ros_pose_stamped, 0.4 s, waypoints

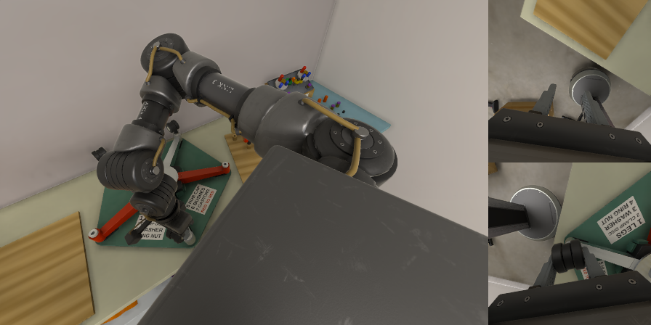R 353 -111 143, -1 5 -100, 99 12 0, 45. L 399 312 203, 0 0 -100, -12 -99 0, 51. Base. Head -57 52. Camera 91 -60 707, 33 -52 -79, -84 -54 0
right_pose: {position: {x: 0.3532, y: -0.1109, z: 0.1431}, orientation: {x: -0.665, y: -0.746, z: -0.018, w: 0.021}}
right_gripper: {position: 0.0454}
left_pose: {position: {x: 0.3994, y: 0.3119, z: 0.2027}, orientation: {x: -0.998, y: 0.058, z: 0.000, w: 0.001}}
left_gripper: {position: 0.0508}
base: {forward: 0.0000, left: 0.0000, turn_left: 0.000}
head: {pan: -0.998, tilt: 0.907}

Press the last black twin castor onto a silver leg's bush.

right_pose: {position: {x: 0.3537, y: -0.1135, z: 0.1387}, orientation: {x: -0.665, y: -0.746, z: -0.022, w: 0.023}}
right_gripper: {position: 0.0334}
left_pose: {position: {x: 0.3993, y: 0.3101, z: 0.2033}, orientation: {x: -0.998, y: 0.058, z: 0.000, w: 0.002}}
base: {forward: 0.0001, left: 0.0000, turn_left: 0.000}
